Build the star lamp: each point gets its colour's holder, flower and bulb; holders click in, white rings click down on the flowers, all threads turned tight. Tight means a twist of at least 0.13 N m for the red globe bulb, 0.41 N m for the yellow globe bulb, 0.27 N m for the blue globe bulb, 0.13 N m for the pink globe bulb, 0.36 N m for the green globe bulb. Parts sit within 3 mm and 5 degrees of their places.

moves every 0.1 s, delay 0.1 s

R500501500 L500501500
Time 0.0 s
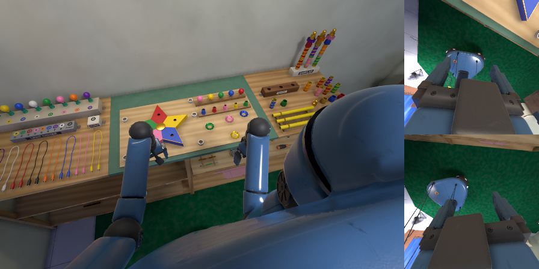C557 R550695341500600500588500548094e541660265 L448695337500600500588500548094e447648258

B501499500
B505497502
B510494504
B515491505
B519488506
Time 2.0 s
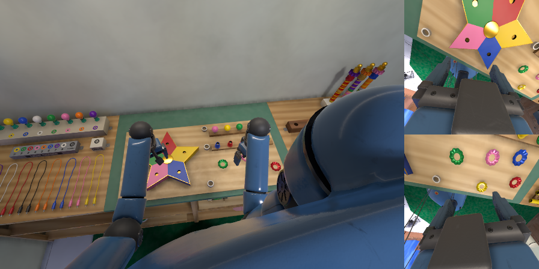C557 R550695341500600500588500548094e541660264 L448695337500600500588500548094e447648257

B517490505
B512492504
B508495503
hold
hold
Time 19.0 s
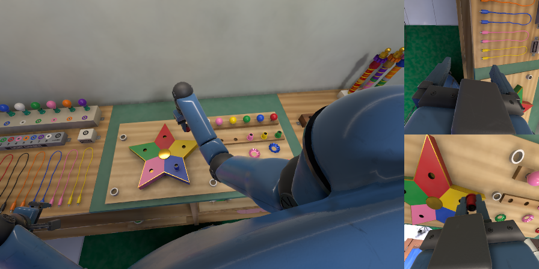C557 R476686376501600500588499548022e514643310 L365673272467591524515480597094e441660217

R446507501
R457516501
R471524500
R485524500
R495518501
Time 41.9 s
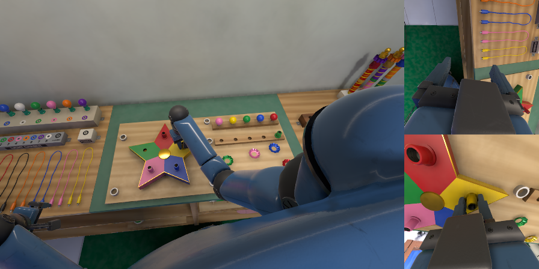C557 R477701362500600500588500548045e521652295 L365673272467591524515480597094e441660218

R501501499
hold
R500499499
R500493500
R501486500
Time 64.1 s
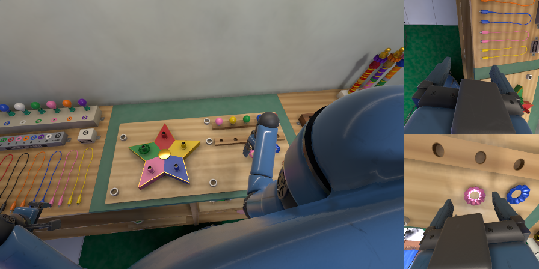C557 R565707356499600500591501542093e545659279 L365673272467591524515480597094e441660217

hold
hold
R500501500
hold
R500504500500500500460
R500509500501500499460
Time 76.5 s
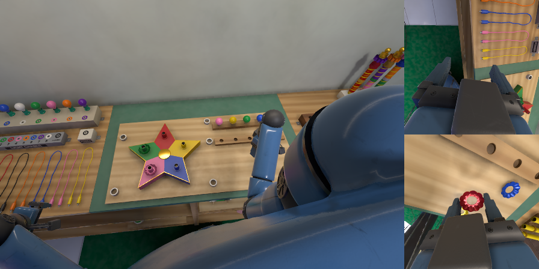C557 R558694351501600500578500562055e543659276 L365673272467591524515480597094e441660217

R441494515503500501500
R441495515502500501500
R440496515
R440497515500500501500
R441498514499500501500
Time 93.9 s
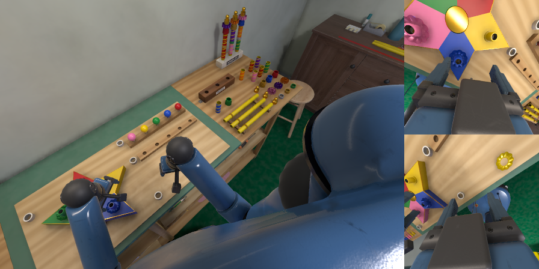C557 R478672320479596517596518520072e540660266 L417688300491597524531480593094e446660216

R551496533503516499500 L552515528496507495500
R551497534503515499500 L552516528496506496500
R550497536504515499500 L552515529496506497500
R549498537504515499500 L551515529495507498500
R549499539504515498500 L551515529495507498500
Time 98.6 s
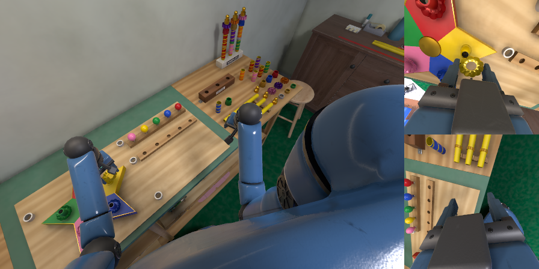C557 R536672366498591540590519461072e541660273 L401691318501600500558499581055e432652246

L493507498
hold
hold
hold
hold
L501503500
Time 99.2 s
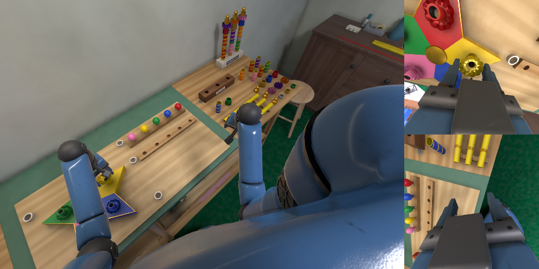C557 R536672366498591540590519461072e541660273 L398693317500600500558500581055e431652246

L502506500
L501510500
L500513500
L500515500
L500515500
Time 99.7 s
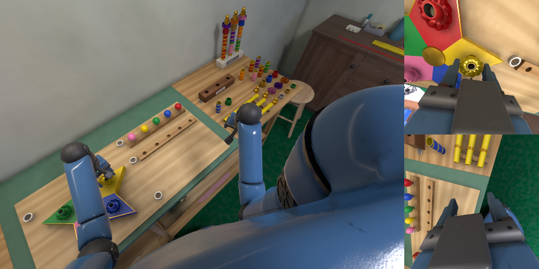C557 R536672366498591540590519461072e541660273 L398697317500600500558500581055e432653245

L500512500
L500508500
L500504500
hold
hold
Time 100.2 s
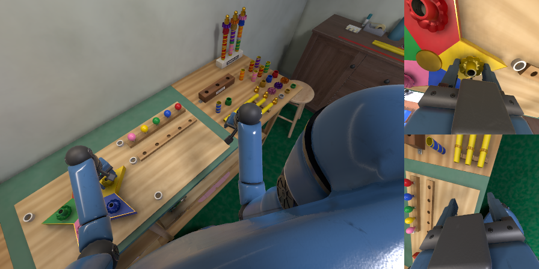C557 R536672366498591540590519461072e541660273 L398702317500600500558500581055e432653245

L500501500500500500517
hold
hold
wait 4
L500500500
hold
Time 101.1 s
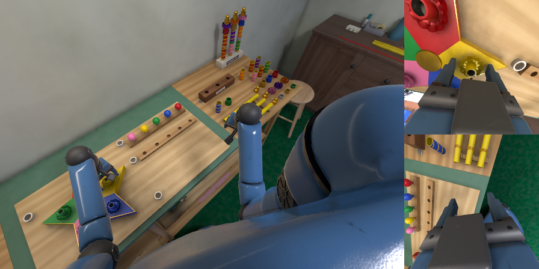C557 R536672366498591540590519461072e541660273 L398702317500600500558500581072e432653245

hold
L500499500
L500493500
L499486499
L494480497
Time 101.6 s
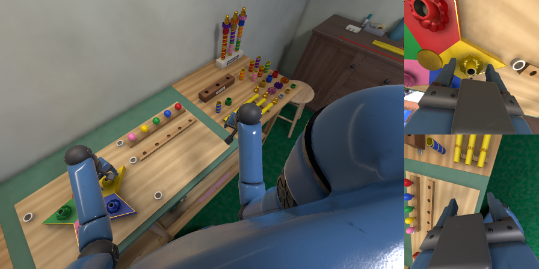C557 R536672366498591540590519461072e541660273 L398699317500600500558500581072e432653245

L487476494
L473479487
L460486481
L453493478
L450497476
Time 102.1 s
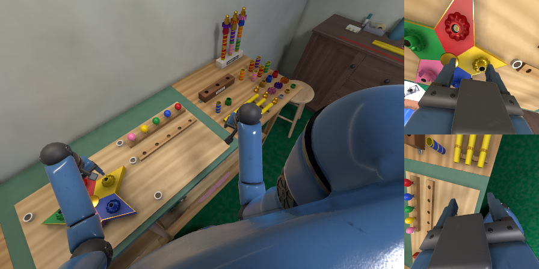C557 R536672366498591540590520461072e541660273 L384688310500600500558500581072e424651245

L448501476
L449504476
L449505476
L449507476
L450510476
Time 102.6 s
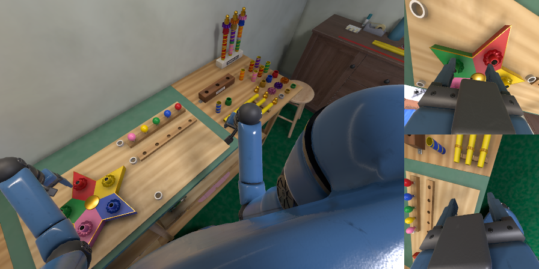C557 R536672366498591540590520461072e541660273 L355689297501600500558499581072e411647244

L450513476
L451517477
L454521479
L462524483
L472525487
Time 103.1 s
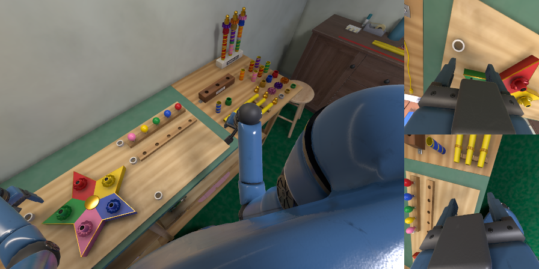C557 R536672366498591540590520461072e541660273 L329698284501600500558500581072e396638243

L484522493
L493517497
L498509500
hold
hold
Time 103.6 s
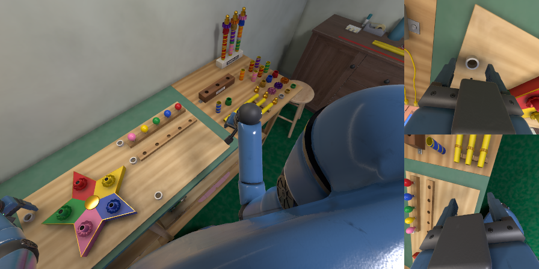C557 R536672366498591540590519461072e541660273 L322707281500600500558500581072e391634244

L500502500
hold
L500501500
L501501500500500500460
L501505500500500500460
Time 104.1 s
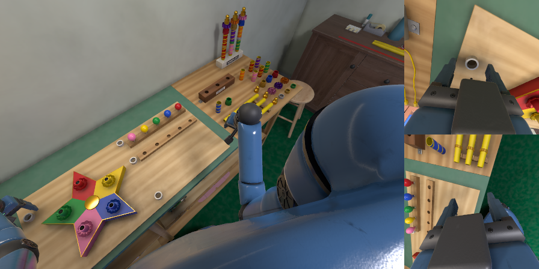C557 R536672366498591540590519461072e541660273 L322707281500600500558500581072e391634244

L501509501500500500460
L500508501
L499505500500500500460
L499503500500500500468
L500501500
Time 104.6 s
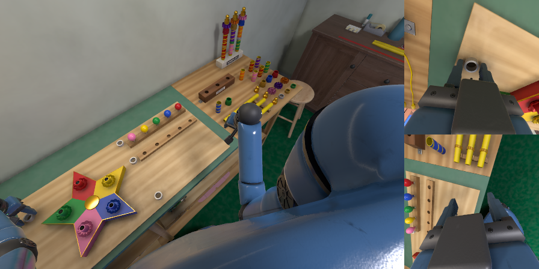C557 R536672366498591540590519461072e541660273 L322710282500600500558500581033e391633244

hold
hold
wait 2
L502491500
L505481500
L512474501
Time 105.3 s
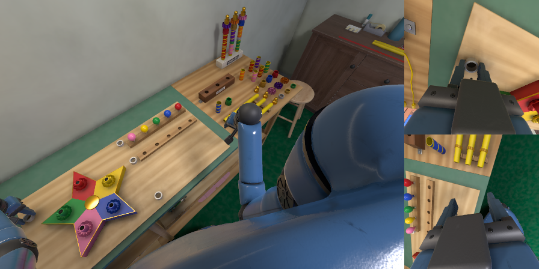C557 R536672366498591540590519461072e541660273 L323706282500600500558500581032e393636243

L522469502
L535469502
L546472503
L554479503
L556486503
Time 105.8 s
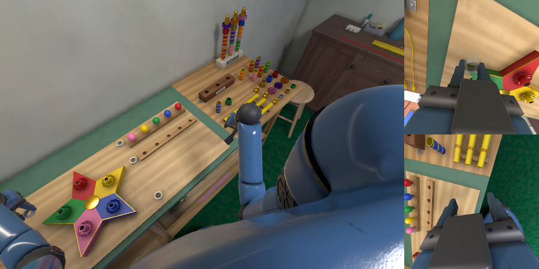C557 R536672366498591540590519461072e541660273 L341690283499600500558500581032e409648239

L550495503
L542502503
L528508502
L515511501
L506509500
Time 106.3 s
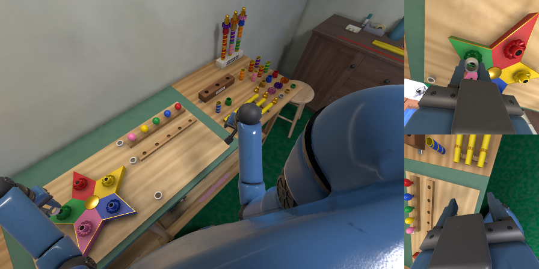C557 R536672366498591540590519461072e541660273 L363689284500600500558500581032e421654235

hold
hold
hold
L499504500
L499507500
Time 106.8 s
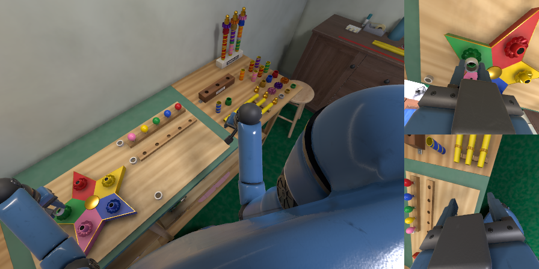C557 R536672366498591540590519461072e541660273 L363691284500600500558500581032e422654234

L499511500
L500515500
L500516500
L500516500
L500514500
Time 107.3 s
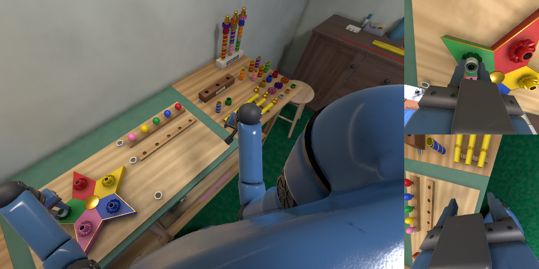C557 R536672366498591540590519461072e541660273 L363698284500600500558500581032e423654233

L501511499
L501512499
L501514499
hold
hold
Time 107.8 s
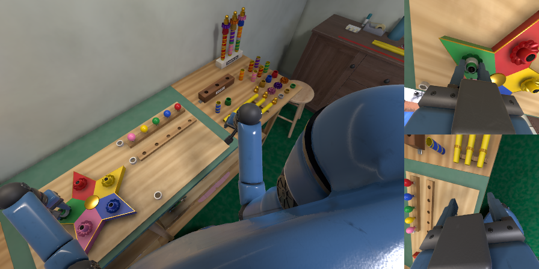C557 R536673366497591541590520461072e540660273 L362699285499600501558500581032e422655234

L501517499
L501519499
hold
hold
hold
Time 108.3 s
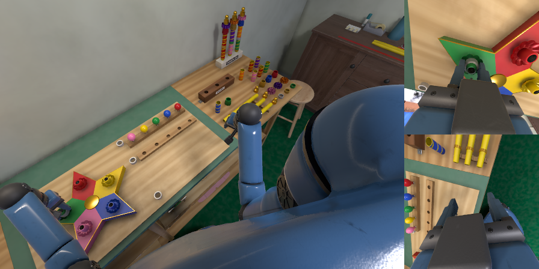C557 R536672366497591541590520461072e540660273 L362700285499600501558500581032e422655234

hold
L500507499
L500500500
L500498500
hold
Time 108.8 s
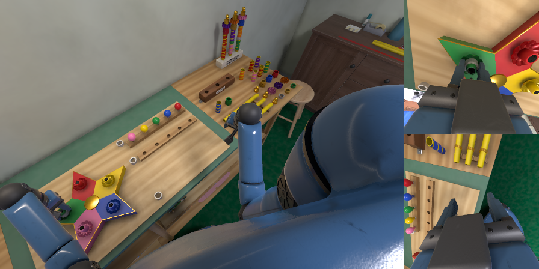C557 R536672365498591540590519461072e541659273 L364700284500600500558500581032e424655233

hold
hold
hold
hold
L500500500500500500517
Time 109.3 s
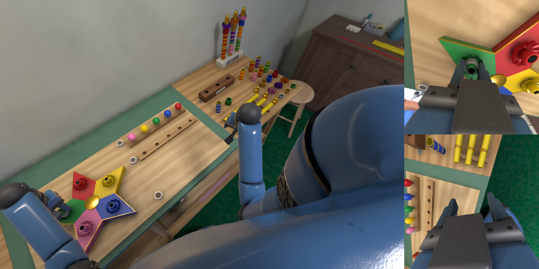C557 R536672365498591540590519461072e541659273 L363700284500600500558500581032e423655233

L500501500
hold
hold
hold
hold
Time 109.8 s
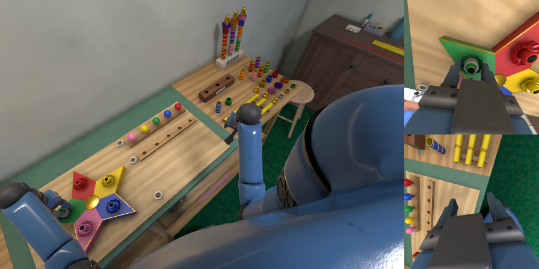C557 R536672366498591540590519461072e541660273 L363700284500600500558500581049e423654233

L500501499
L500499499
L500494500
L500488500
L501482500
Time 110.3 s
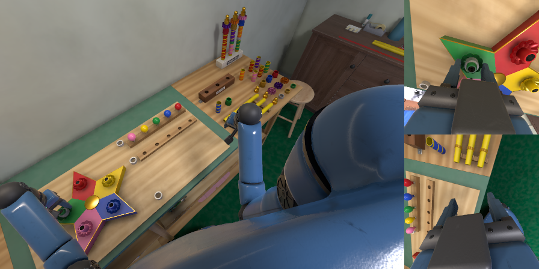C557 R536672366498591540590519461072e541660273 L363697284500600500558500581049e423654234

L501479500
L500483500
L500489500
L500495500
hold
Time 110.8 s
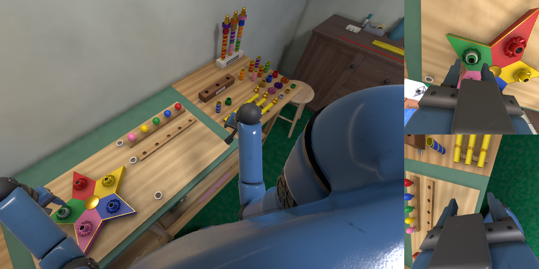C557 R536672366498591540590519461072e541660273 L363688284500600500558500581049e421654235

hold
hold
B500499505
B500497515
B499494527
B499492538
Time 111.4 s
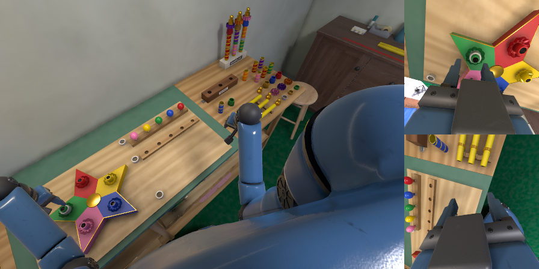C557 R536672366498591540590519461072e541660273 L363689284500600500558500581049e422654235

B499490548
B499489556
B499487563
B499486568
B499485573
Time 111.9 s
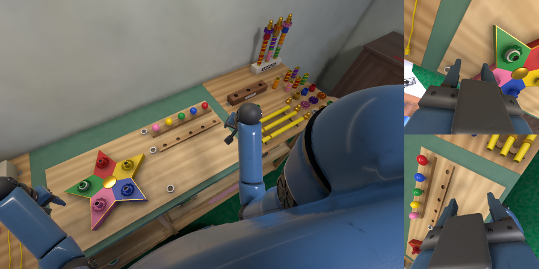C557 R536672366498591540590519461072e541660273 L363689284500600500558500581049e421654235

B498485575
B498485576
B499485576
B499485573
B499486569
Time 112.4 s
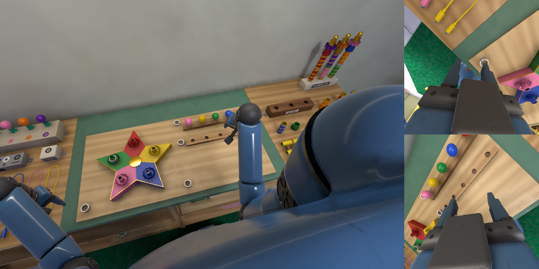C557 R536672366498591540590519461072e541660273 L363688284500600500558500581049e421654235

B499487563
B499489557
B499491549
B499492539
B499494528
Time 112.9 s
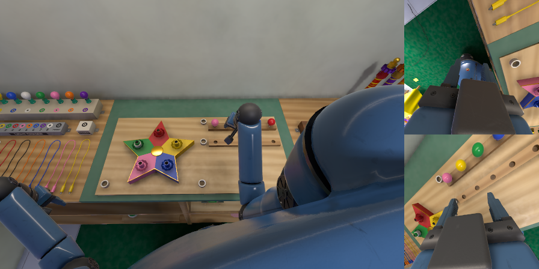C557 R536672366498591540590519461072e541660273 L363688284500600500558500581049e421654235

B500497517
B500499507
hold
hold
hold
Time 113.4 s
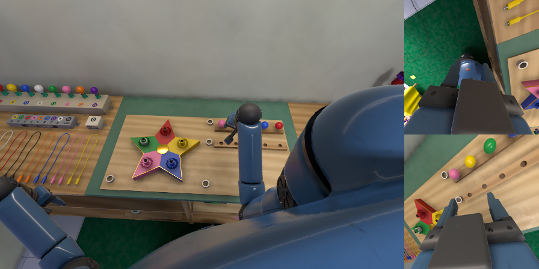C557 R536672366498591540590519461072e541660273 L363689284500600500558500581049e421654235

L504495505502500502521
L508490511503500504500
L515492519
L522497527
L528502534499500499500
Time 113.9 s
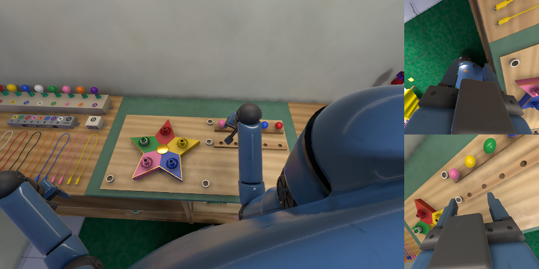C557 R536672366498591540590519461072e541660273 L370685293497600503558500581070e424654237

L532507538499500497500
L533512540499500497500
L532517539498500498500
L530523537
L528528534
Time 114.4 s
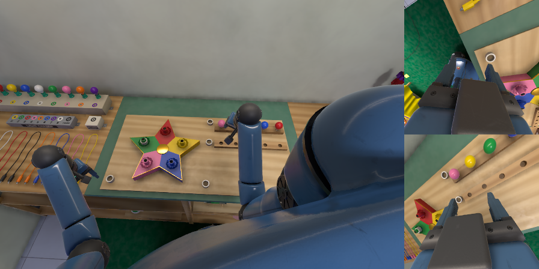C557 R536672365498591540590519461072e541660273 L387693314500600499558501581070e427651247

L521530526
L514530516
L507525509
L502518503501500500500
L501509501
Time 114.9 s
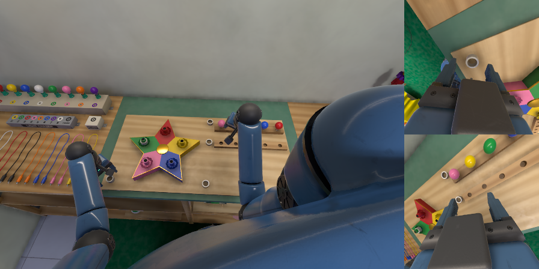C557 R536672366498591540590519461072e541660273 L394706323500600499558500582070e429650251

hold
L500501500
hold
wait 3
L500500499
hold
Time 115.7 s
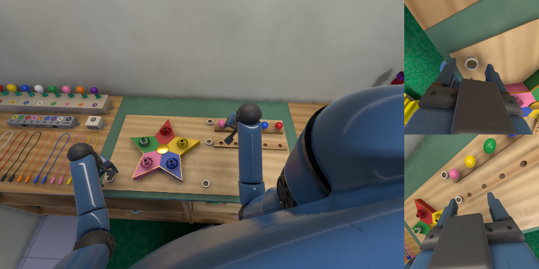C557 R536672366498591540590519461072e541660273 L394707322500600500558500581070e429650250

hold
hold
L500506500500500500460
L500510501500500500460
L500509501500500500460
L500505501
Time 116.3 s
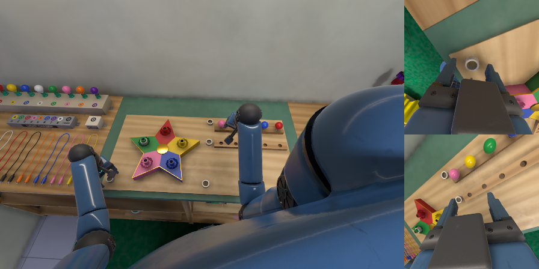C557 R536672366498591540590519461072e541660273 L394709323500600500558500581070e429650251

L500503500501500500460
L500501500501500500470
L500501500500500500500
hold
L500501500
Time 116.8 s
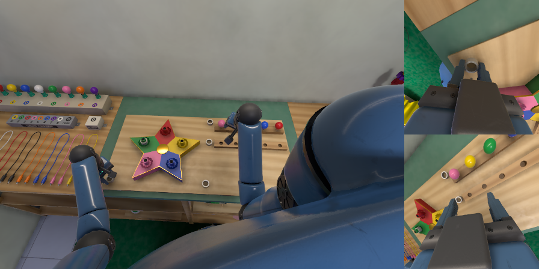C557 R536672366498591540590519461072e541660273 L394710323500600500558500581032e429650251

hold
hold
L502490500
L505479502
L514473505
L523469509
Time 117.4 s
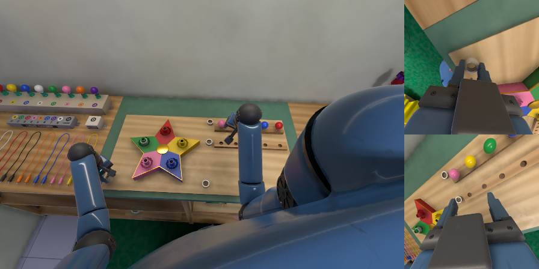C557 R536672366498591540590519461072e541660273 L396704323500600500558500581032e430650251

L535469514
L547472519
L553480521
L555487521
L549495519
